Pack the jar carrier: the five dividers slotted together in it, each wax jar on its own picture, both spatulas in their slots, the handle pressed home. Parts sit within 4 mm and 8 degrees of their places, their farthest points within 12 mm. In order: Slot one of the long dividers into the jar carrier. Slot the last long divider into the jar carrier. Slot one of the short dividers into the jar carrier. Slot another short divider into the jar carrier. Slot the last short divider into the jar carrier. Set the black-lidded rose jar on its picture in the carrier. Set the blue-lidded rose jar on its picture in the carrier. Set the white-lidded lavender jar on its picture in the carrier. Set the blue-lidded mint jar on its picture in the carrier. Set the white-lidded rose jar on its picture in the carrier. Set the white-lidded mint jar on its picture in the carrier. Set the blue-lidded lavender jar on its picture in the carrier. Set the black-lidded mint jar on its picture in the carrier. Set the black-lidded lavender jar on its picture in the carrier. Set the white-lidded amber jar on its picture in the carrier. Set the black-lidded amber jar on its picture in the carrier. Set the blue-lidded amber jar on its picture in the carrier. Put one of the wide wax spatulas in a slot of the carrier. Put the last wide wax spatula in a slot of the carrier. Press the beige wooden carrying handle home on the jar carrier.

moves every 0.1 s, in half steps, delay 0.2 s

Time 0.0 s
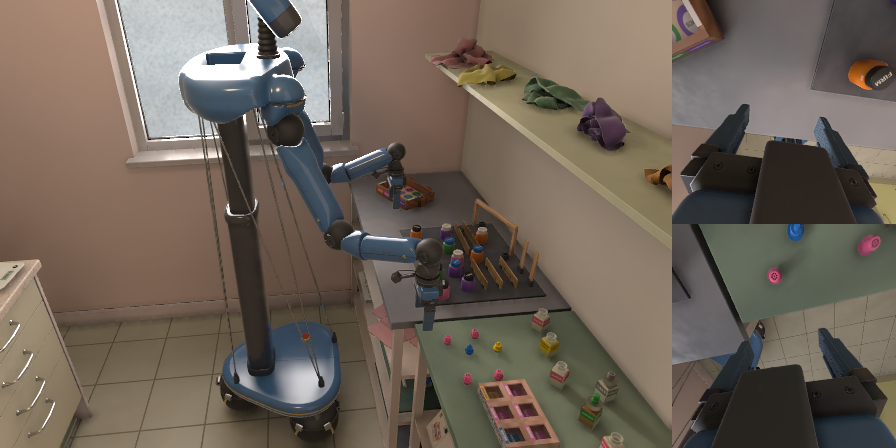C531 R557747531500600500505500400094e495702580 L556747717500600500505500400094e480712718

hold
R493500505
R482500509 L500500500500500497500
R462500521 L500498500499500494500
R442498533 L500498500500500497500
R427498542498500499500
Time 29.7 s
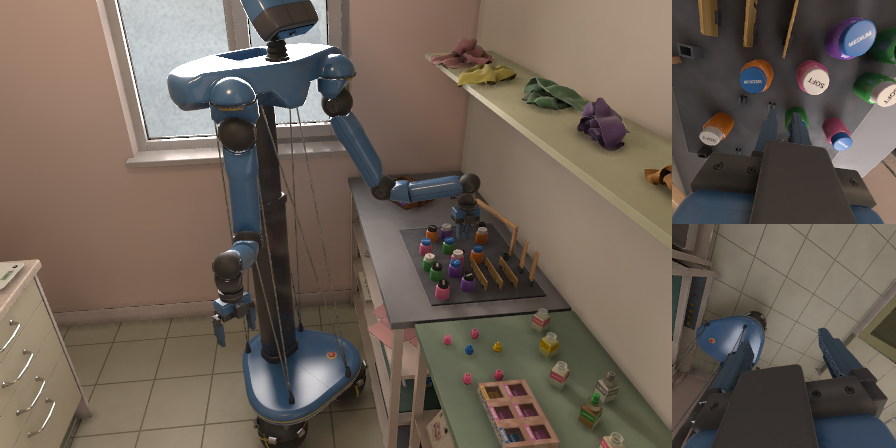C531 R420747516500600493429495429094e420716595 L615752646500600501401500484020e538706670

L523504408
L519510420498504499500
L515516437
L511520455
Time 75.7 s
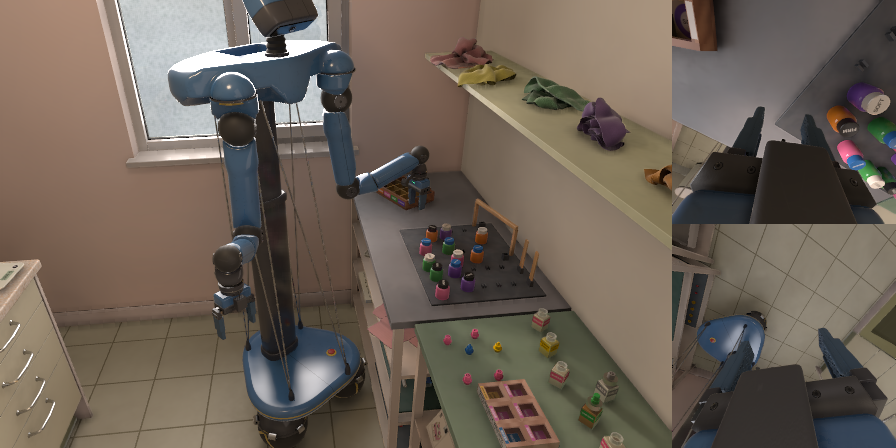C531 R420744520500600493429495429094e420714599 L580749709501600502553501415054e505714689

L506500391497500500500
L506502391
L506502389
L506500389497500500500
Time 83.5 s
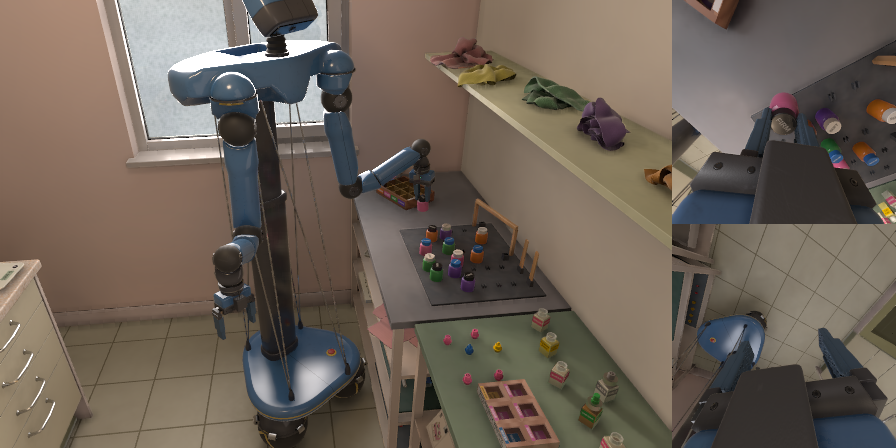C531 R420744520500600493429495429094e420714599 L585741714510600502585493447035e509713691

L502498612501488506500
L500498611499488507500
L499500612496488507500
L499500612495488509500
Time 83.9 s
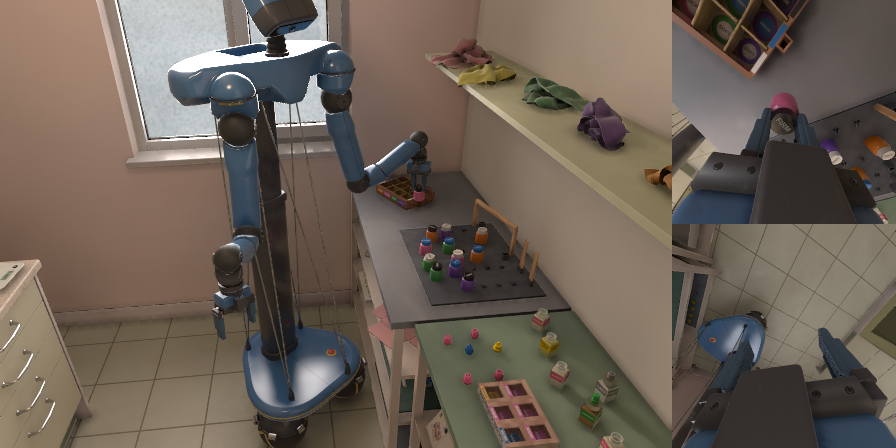C531 R420744520500600493429495429094e420714599 L585741739507600503589495454035e517711699

L500498611496488507500
L500498611499490504500
L500498611499490502500
L500500608500490500500
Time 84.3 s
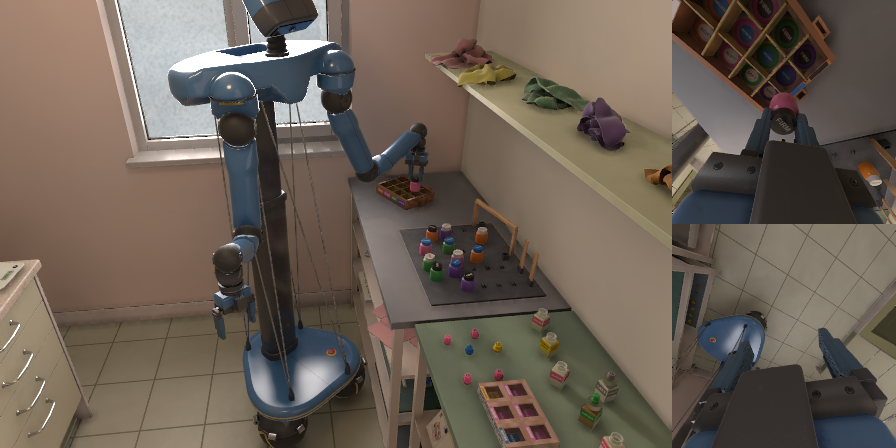C531 R420744520500600493429495429094e420714599 L585741763500600500593500463035e527705713

L500504598501492498500
L501508584501494498500
L501514565
L501520547502498501500
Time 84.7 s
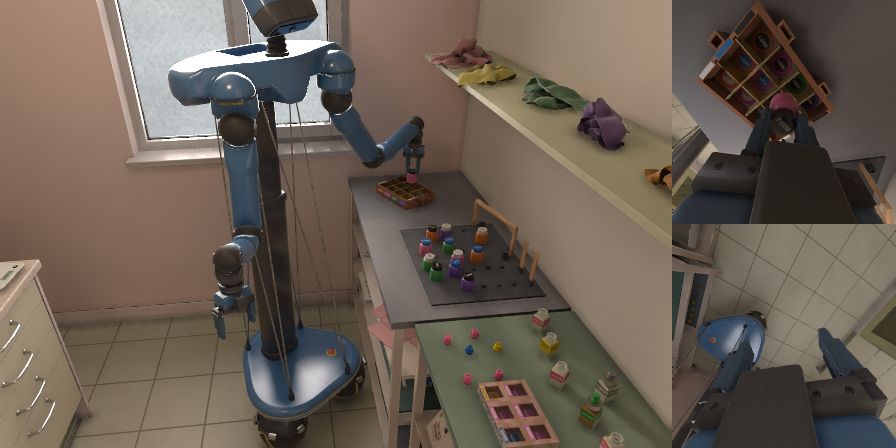C531 R420744521500600493429495429094e420714599 L585742786500600499595500469035e532696728

L500520528
L501518514
L502510504
hold
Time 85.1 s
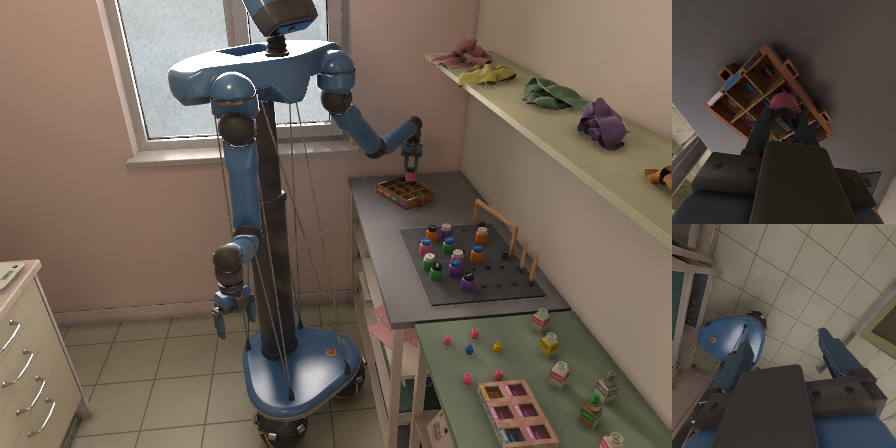C531 R420744521500600493429495429094e420714599 L585746797499600499596500471035e535690735

hold
hold
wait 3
L498506499500502500500
L498516499501502498500
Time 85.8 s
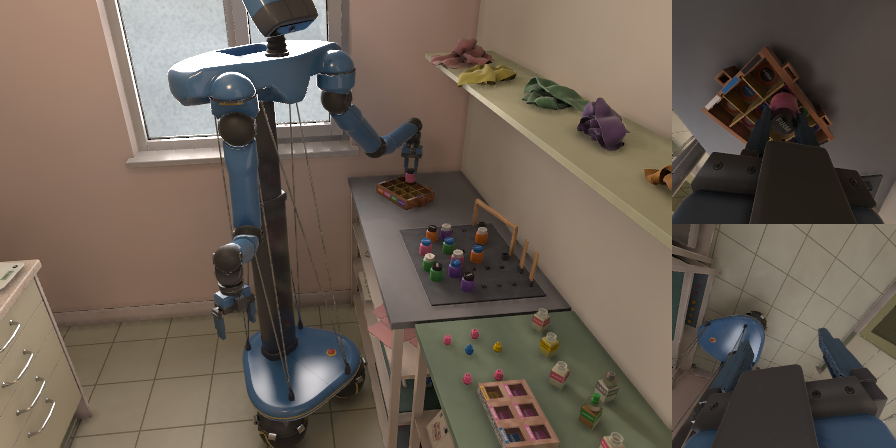C531 R420744521500600493429495429094e420714599 L585747798499600499596500471035e535689736

L500522500
L500524500
L500528500
L500532500
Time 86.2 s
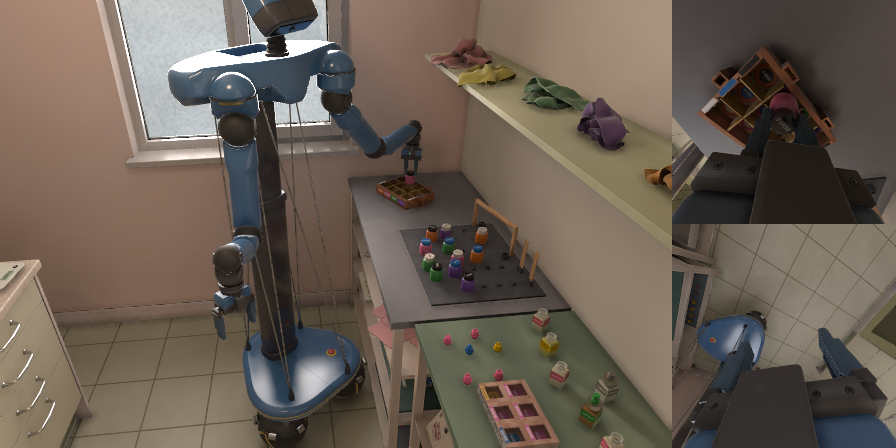C531 R420744520500600493429495429094e420714599 L585751797500600500595500470035e535690735

L500528500
L500520500
L500514500
L498510499500500500510
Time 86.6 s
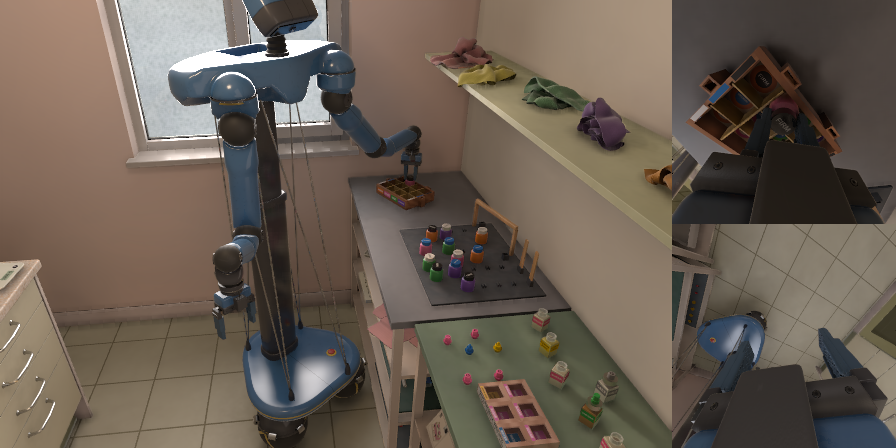C531 R420744521500600493429495429094e420714599 L585757798500600500595500470035e535689736

L500504500500500500507
hold
hold
hold
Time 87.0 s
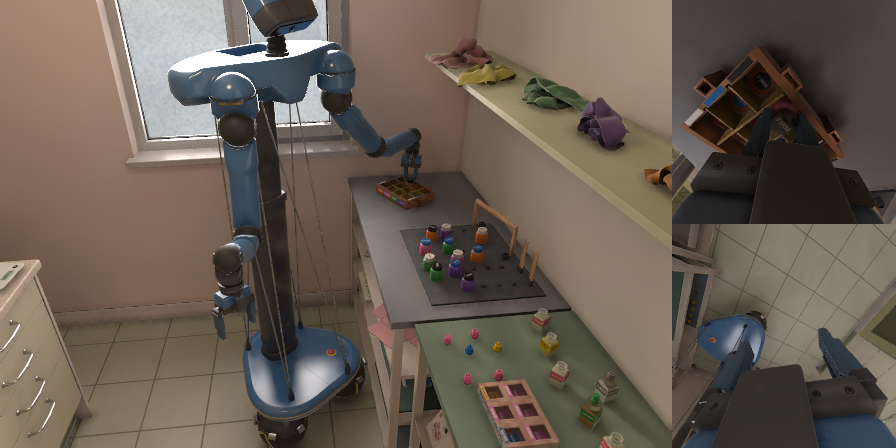C531 R420744520500600493429495429094e420714599 L585760798500600500595500470035e535689736

hold
hold
hold
L497484500
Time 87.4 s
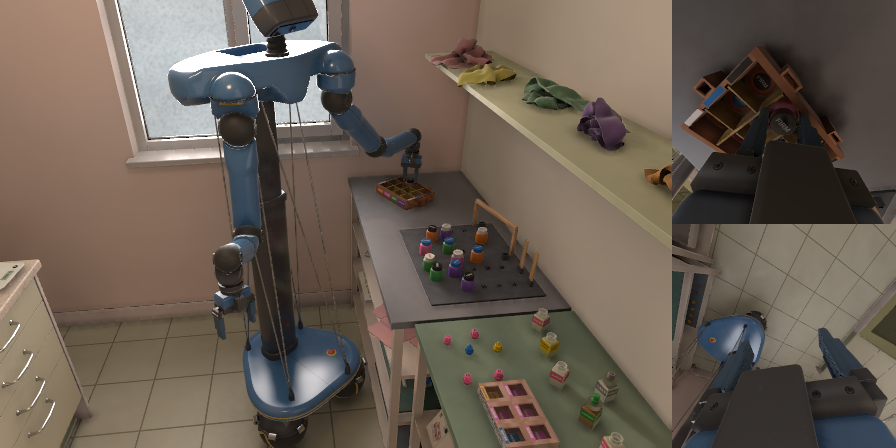C531 R420744521500600493429495429094e420714599 L585760798500600500595500470042e536689736

L498470499500500500512
L499462486
L500462469500502500500
L500468440500506500500
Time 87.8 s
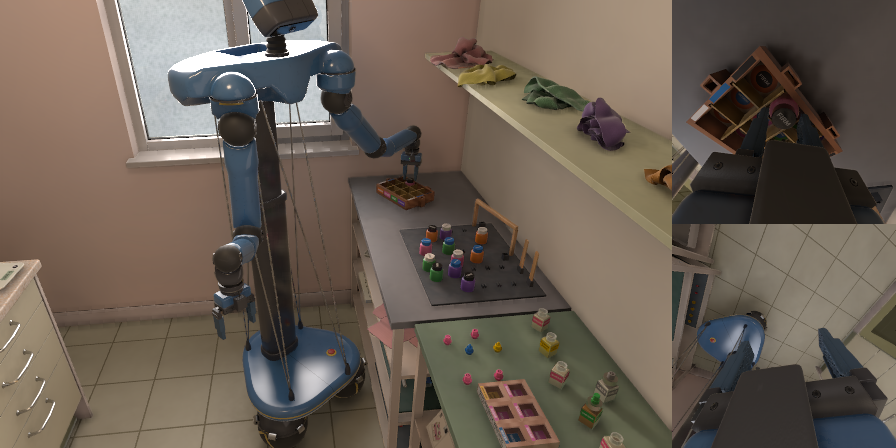C531 R420744520500600493429495429094e420714599 L585756797500600500595500470042e535690736

L497476415500510500500
L497486397499514502500
L496494391497516500500
L497498389498518499500
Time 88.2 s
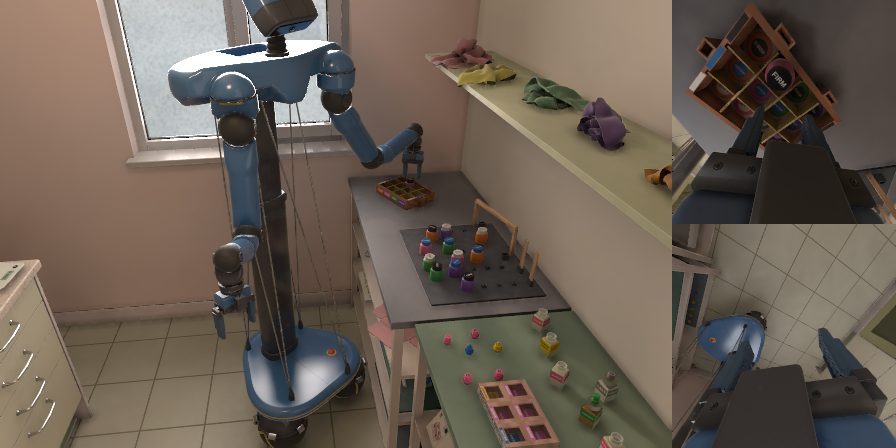C531 R420744521500600493429495429094e420714599 L585749783500600500594500465054e531698726

L496500388500518500500
L496502388499518502500
L497502389499516502500
L497500389499516502500
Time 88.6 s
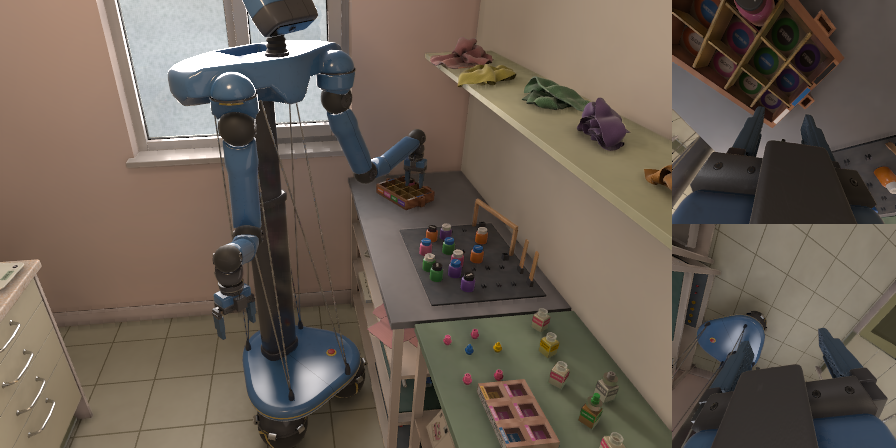C531 R420744520500600493429495429094e420714599 L584749758500600500588500453054e524707711

L497500389498518499500
L497500389498518499500
L497500389500518500500
L497500389498518499500
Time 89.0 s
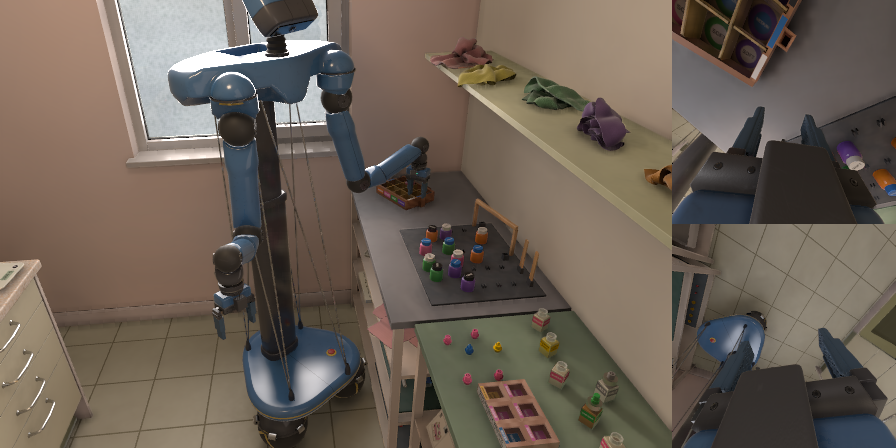C531 R420744520500600493429495429094e420714599 L583749734501600500581500442054e516711699

L499502391498518499500
L499502391498518499500
L497500389498516499500
L497500389498516499500
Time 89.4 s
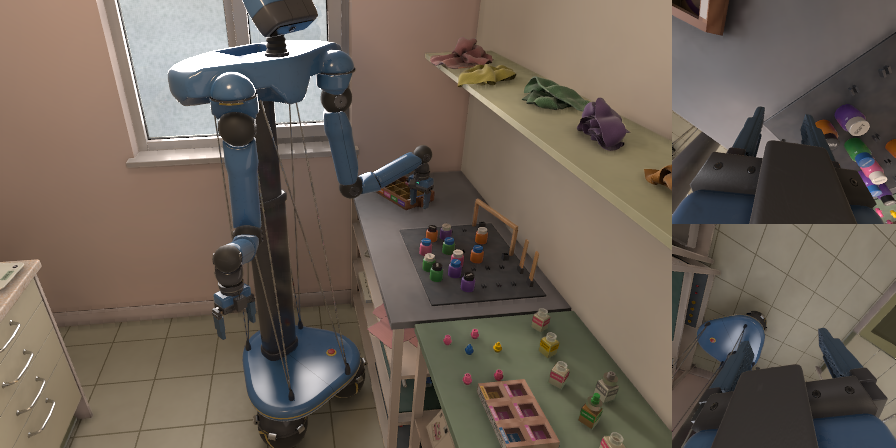C531 R420744520500600493429495429094e420714599 L583749709501600501572500431054e509713691

L499500391498518499500
L499500391498518499500
L499502391499516502500
L498504398499514502500
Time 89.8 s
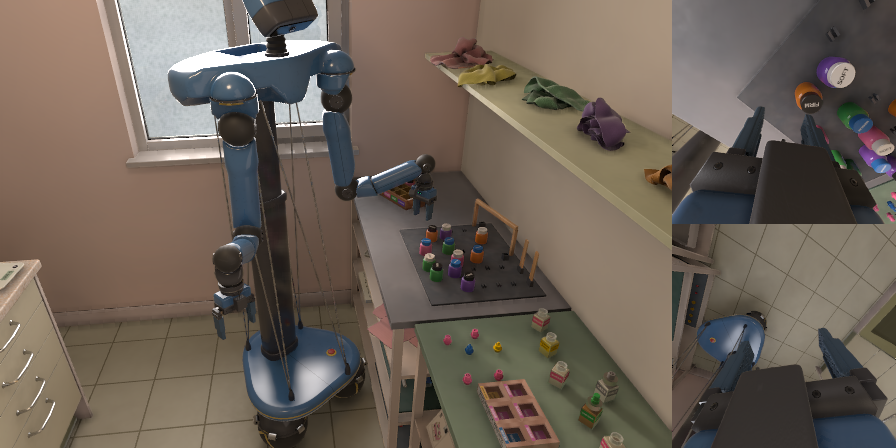C531 R420744520500600493429495429094e420714599 L582749685502600500563499422054e505714687

L499506406499512502500
L499508425499508502500
L500510443499504502500
L501512464
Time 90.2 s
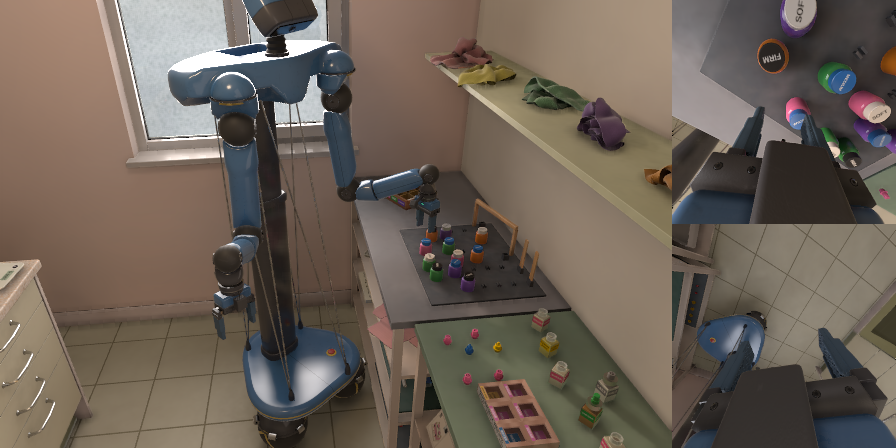C531 R420744520500600493429495429094e420714599 L581750664501600500555500416054e506714684

L501512480
L500508490
hold
hold
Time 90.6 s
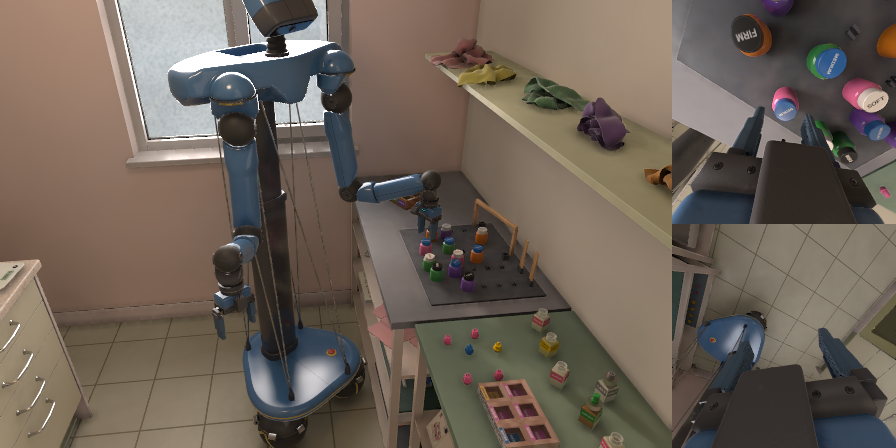C531 R420744520500600493429495429094e420714599 L581752657500600500554500416054e508713683

hold
hold
L500510500
L501522498499500502500
L501530498
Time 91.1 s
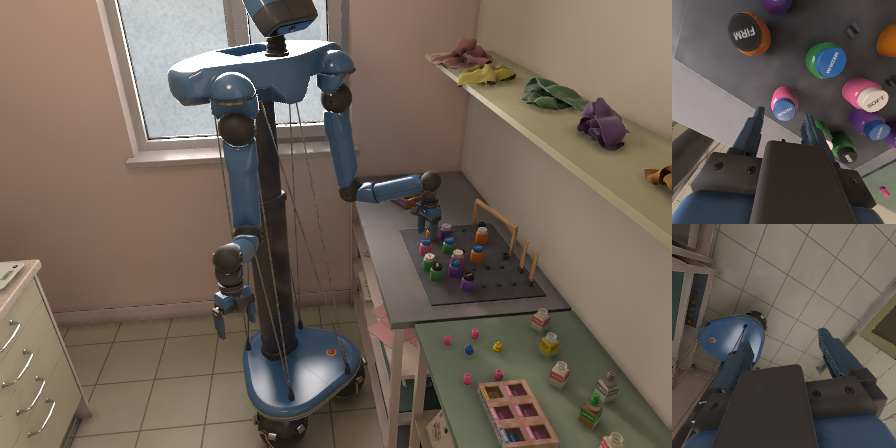C531 R420744520500600493429495429094e420714599 L581752656501600500554500416054e508713683

L500532500
L500526500
L500516500
L500508500
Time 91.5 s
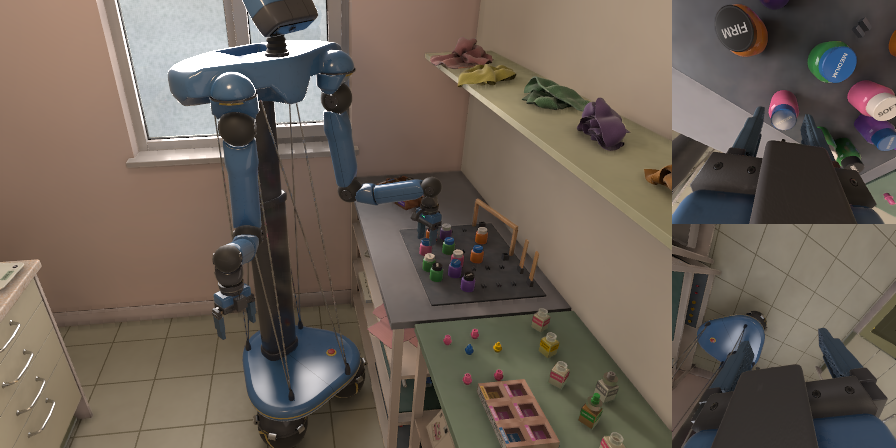C531 R420744520500600493429495429094e420714599 L581759656499600499554500416054e507714683

hold
hold
L500498500500500500460
L500498500500500500460
L500500500500500500460
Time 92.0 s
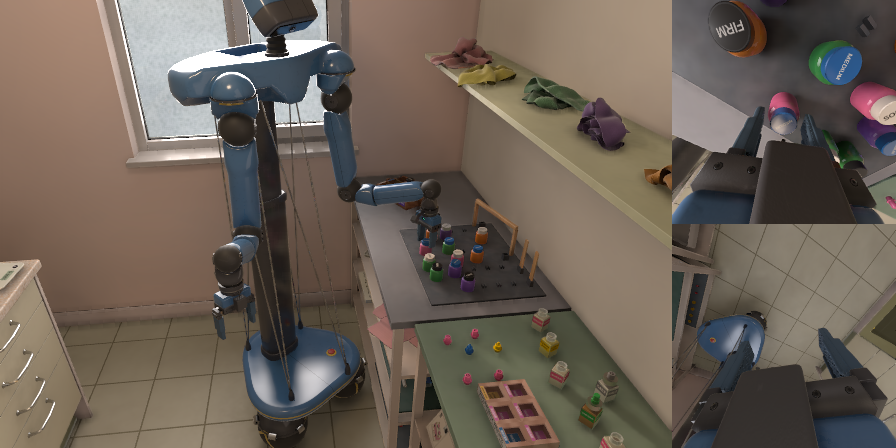C531 R420744520500600493429495429094e420714599 L581761656500600499554500416054e507714683

L500500500500500500460
L500500500500500500464
hold
hold
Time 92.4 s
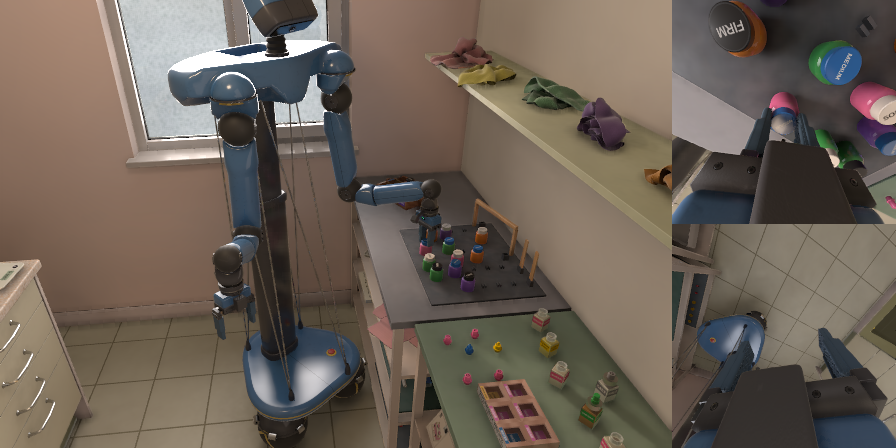C531 R420744520500600493429495429094e420714599 L581761656500600499554500416035e507714683

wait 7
L500488500
L500470503
L501448508501496498500
L500432518500488497500
L500434531496480492500
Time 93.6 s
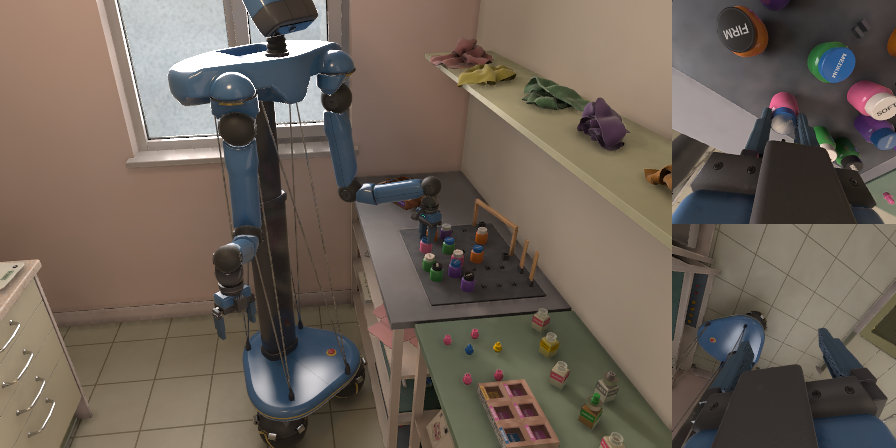C531 R420744520500600493429495429094e420714599 L581756657500600500554500416035e507714683

L502448542496472486500
L500462551496466486500
L499470558496464489500
L498480563496464492500
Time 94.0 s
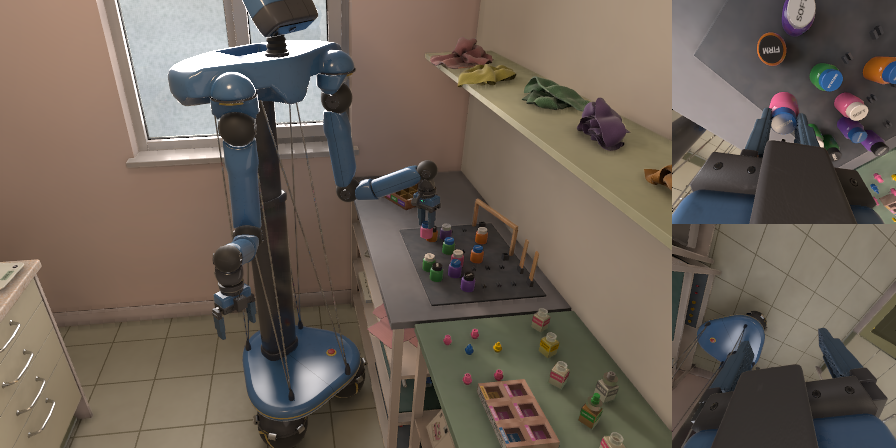C531 R420744520500600493429495429094e420714599 L582744664508600498568493427035e506714684

L498486566498464496500
L498492568500464497500
L498494568500464497500
L496498569498464499500
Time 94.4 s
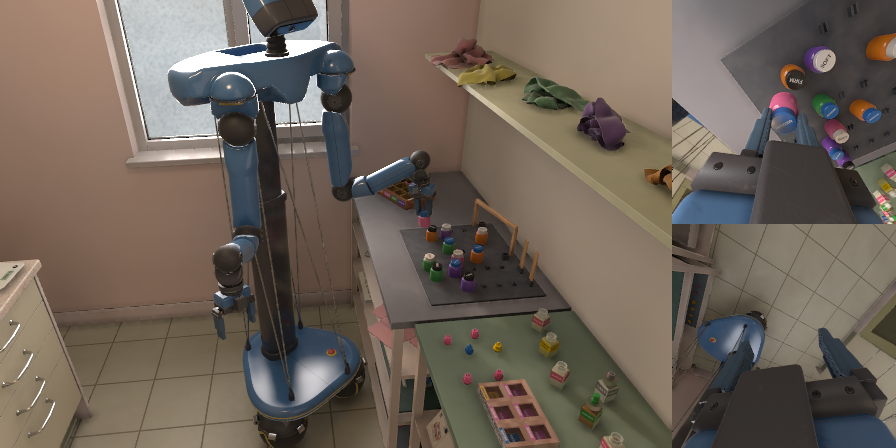C531 R420744520500600493429495429094e420714599 L581739678513599498585488448035e501714686

L496498569497464500500
L496498569499464502500
L496500569500464500500
L497500570500462500500
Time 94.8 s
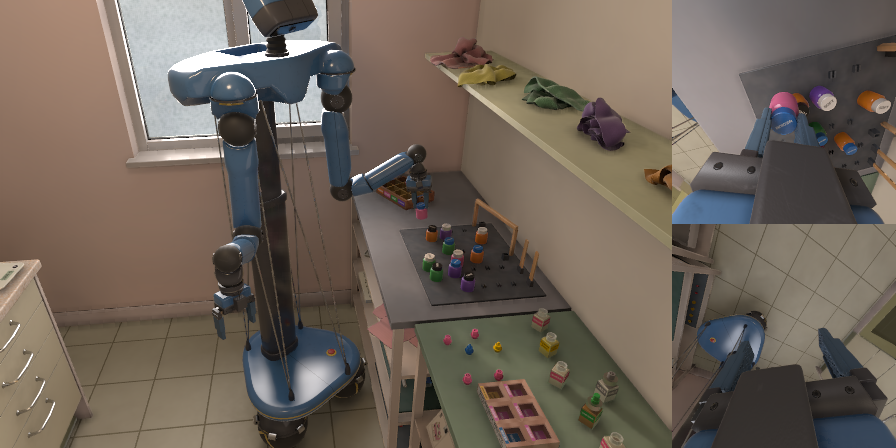C531 R420744520500600493429495429094e420714599 L580739693514599500596486474035e500714687

L496498569498462499500
L496498569498464499500
L496498569500464500500
L494498570499464502500
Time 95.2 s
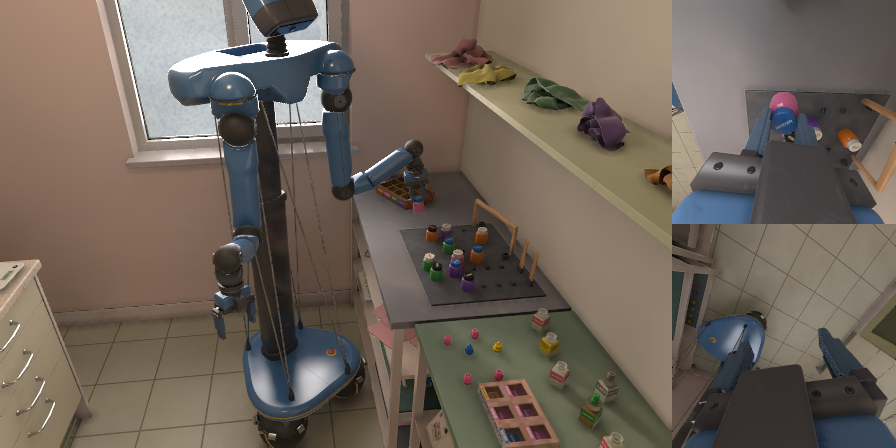C531 R420744520500600493429495429094e420714599 L580739709514599502599486502035e501714688

L494500570497464500500
L496500569498464499500
L496498569500464500500
L496498569499464502500
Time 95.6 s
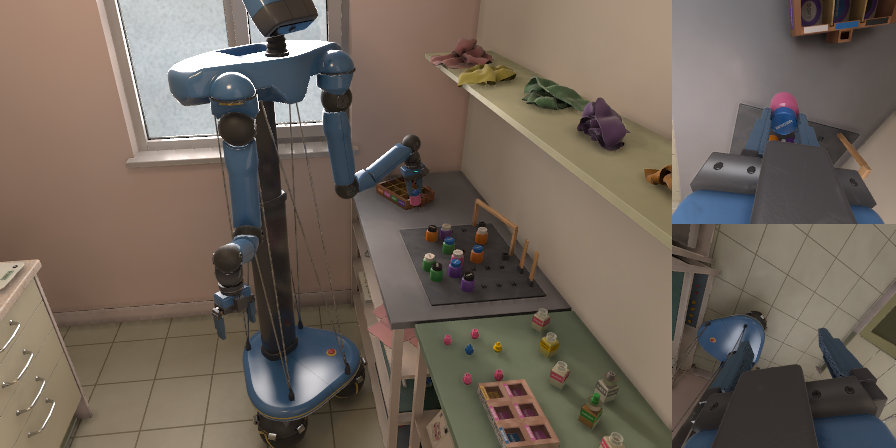C531 R420744520500600493429495429094e420714599 L579739724513599504595486530035e504714691

L497498567497464500500
L497498567497464500500
L494498567497464500500
L494498567497462500500
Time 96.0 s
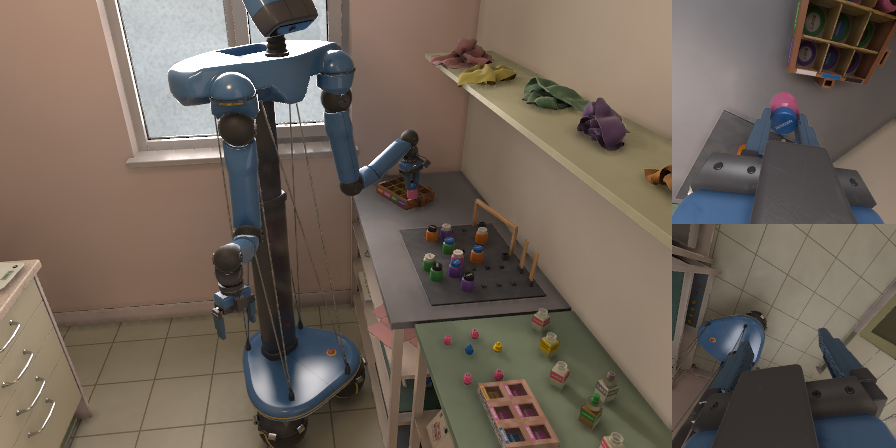C531 R420744520500600493429495429094e420714599 L578739739511599506583488555035e509713695

L496498569496462502500
L494498567497464503500
L494498567497464503500
L495498566495464503500
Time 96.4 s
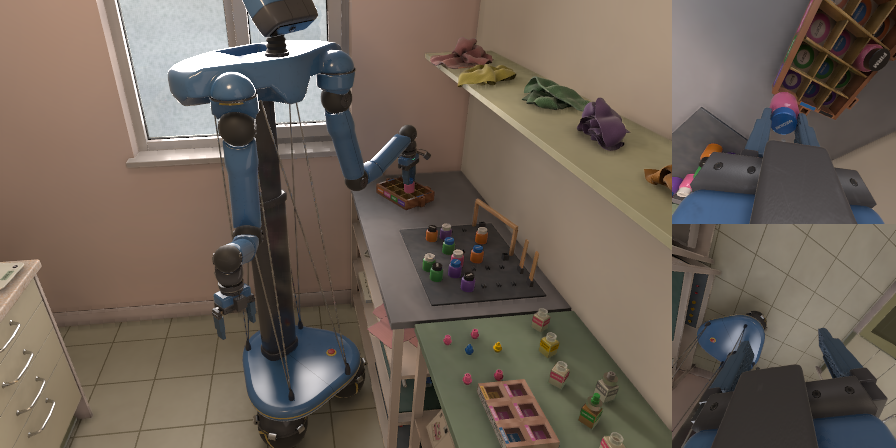C531 R420744520500600493429495429094e420714599 L577739755508600505564491576035e515711702

L495498566495466503500
L494498565493466505500
L494500565493464505500
L494502567495466503500
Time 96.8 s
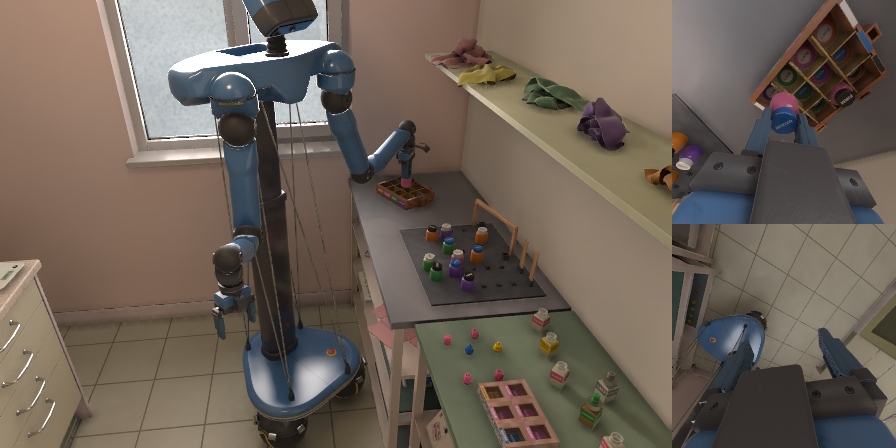C531 R420744520500600493429495429094e420714599 L575739769504600503541496591035e520708712

L496502569497472503500
L496504562499482502500
L497508552500490500500
L498510532
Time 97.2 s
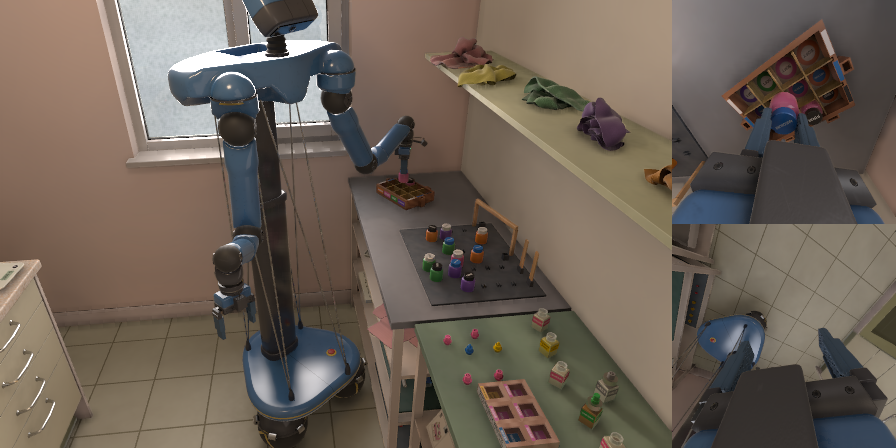C531 R420744521500600493429495429094e420714599 L574740784501600499519501598035e525702723

L499510517
L499506507
hold
hold
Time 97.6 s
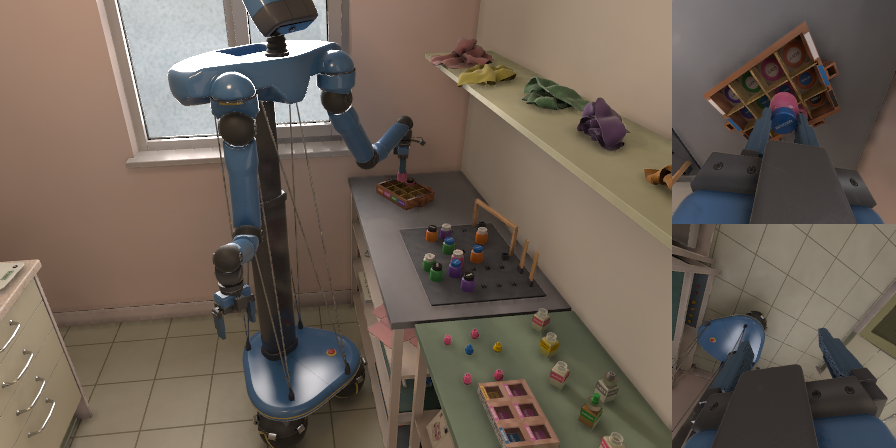C531 R420744521500600493429495429094e420714599 L574743791501600499516501599035e526699728

hold
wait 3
L498512499502500501500
L498524499
L498530499
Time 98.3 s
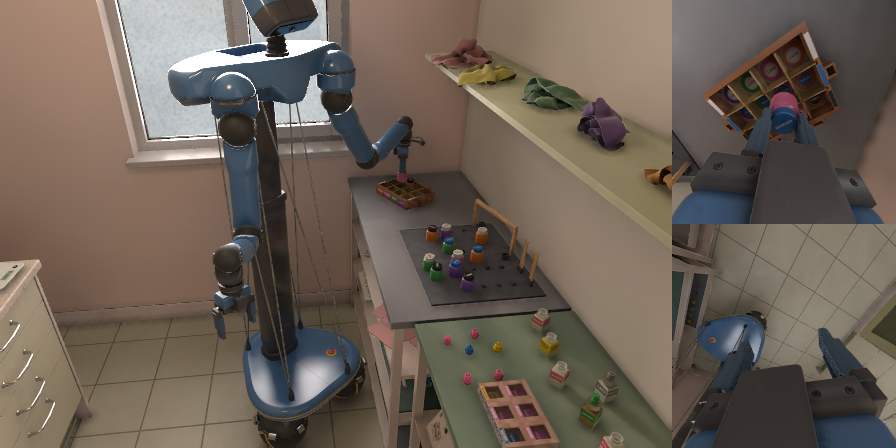C531 R420744521500600493429495429094e420714599 L574743791501600499516500599035e526699728

L500528500501500498500
L500528500
L498526499
L498528499
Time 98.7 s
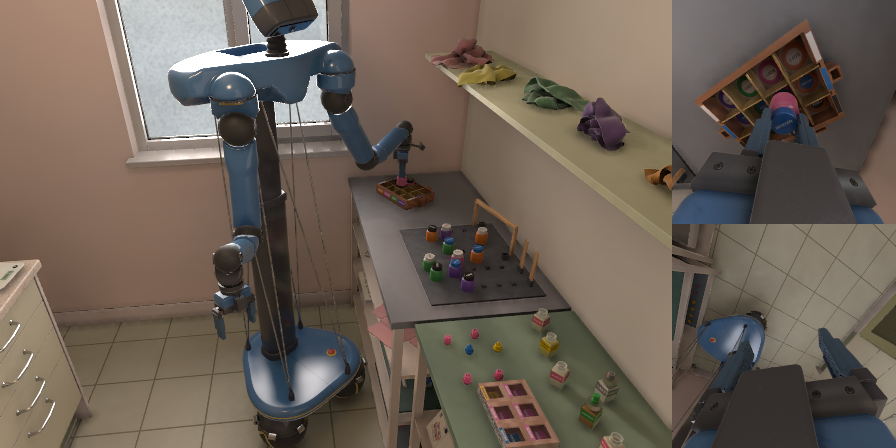C531 R420744520500600493429495429094e420714599 L574749790501600500516500599035e526700727

L500532500
L500528500
L500522500
L500514500
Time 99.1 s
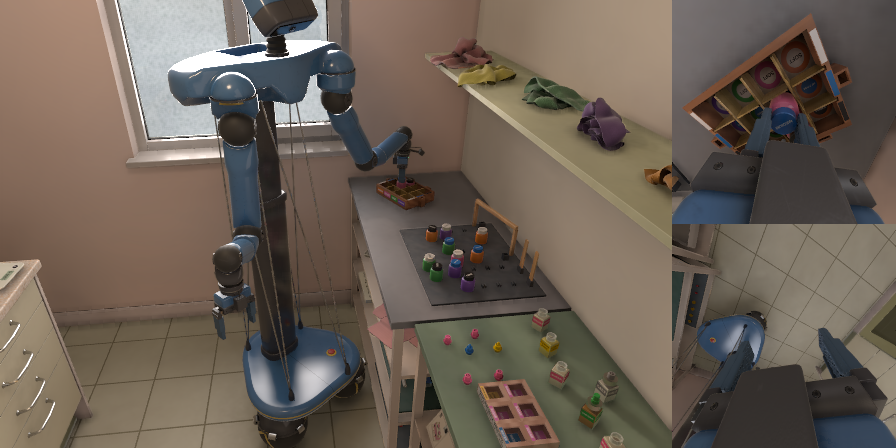C531 R420744520500600493429495429094e420714599 L574756790501600500516500599035e525700726

L500508500500500500510
L500504500500500500507
hold
hold
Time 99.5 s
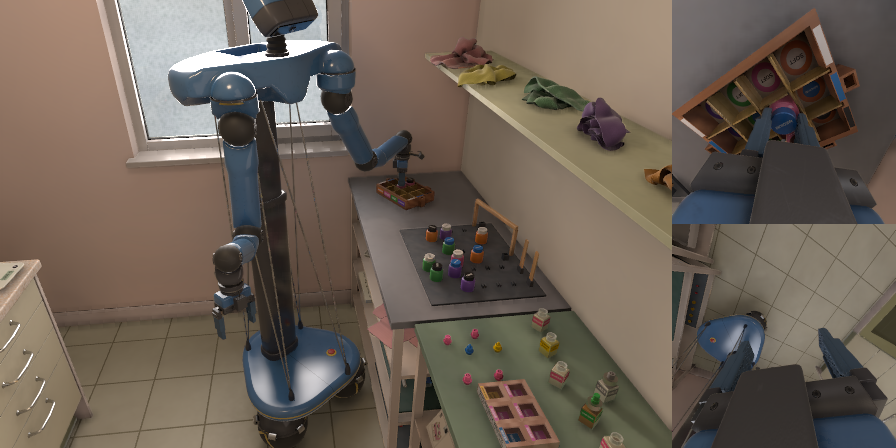C531 R420744520500600493429495429094e420714599 L574760790501600500516500599035e525700726

hold
hold
hold
hold
L498484499
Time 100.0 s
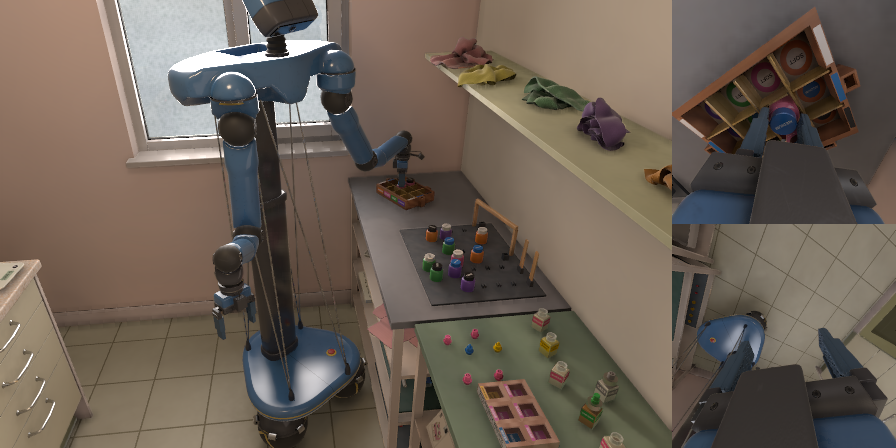C531 R420744521500600493429495429094e420714599 L574760790501600500516500599042e525700726

L500470497500500500512
L503464490
L507464475
L516468449500504500500
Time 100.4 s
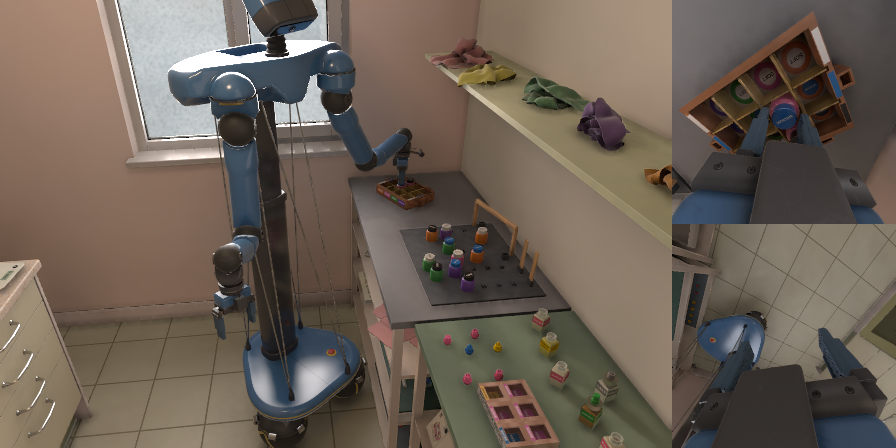C531 R420744520500600493429495429094e420714599 L574756790501600501516499599042e525700726

L523476424500508500500
L528484409499510502500
L531492402499512502500
L531498399500512500500
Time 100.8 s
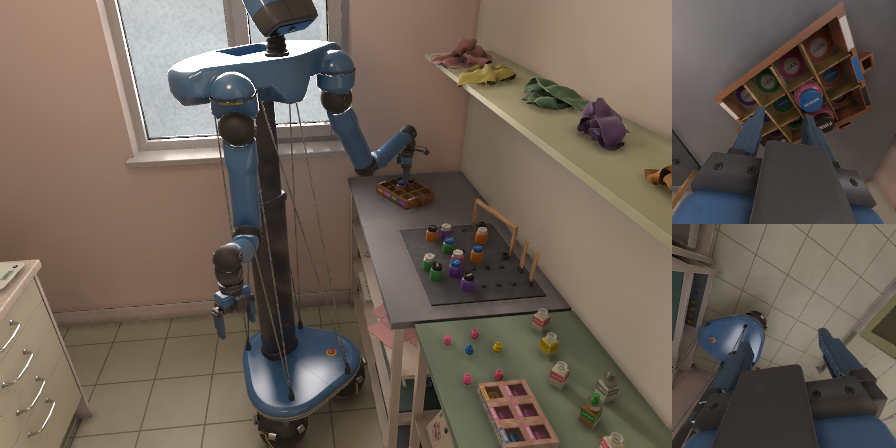C531 R420744521500600493429495429094e420714599 L578749777501600501520499598054e524703720

L531500399500512500500
L531500399498514499500
L531500399497514500500
L532500400499512502500
